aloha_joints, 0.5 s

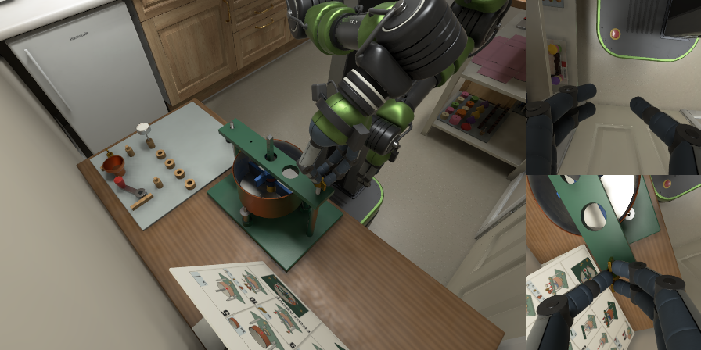R joints -59 35 80 -48 -100 -114, 464 236 1042, 12 -5 -99, -92 36 -13, 0, tips 0 -9 145, 12 7 146, -12 7 146. L joints 0 -32 103 0 -110 0, 153 221 726, 0 0 -100, -100 1 0, 36, tips 0 27 146, 12 -26 147, -12 -26 147. Torso joints 695. Base. Camera 725 387 1429, -39 -46 -80, -72 70 -4
[-0.007, -0.561, 1.792, 0.002, -1.928, 0.000, 0.29, 0.000, 0.027, 0.146, 0.012, -0.026, 0.147, -0.012, -0.026, 0.147, -1.038, 0.602, 1.388, -0.831, -1.739, -1.990, 0.00, 0.000, -0.009, 0.145, 0.012, 0.007, 0.146, -0.012, 0.007, 0.146, 0.695, 0.000, 0.000, 0.000]

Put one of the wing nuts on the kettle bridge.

[-0.006, -0.561, 1.791, 0.002, -1.928, 0.000, 0.29, 0.000, 0.027, 0.145, 0.012, -0.026, 0.147, -0.012, -0.026, 0.147, -1.047, 0.578, 1.395, -0.833, -1.677, -2.030, 0.00, 0.000, 0.005, 0.138, 0.012, -0.004, 0.141, -0.012, -0.003, 0.142, 0.695, 0.000, 0.000, 0.000]
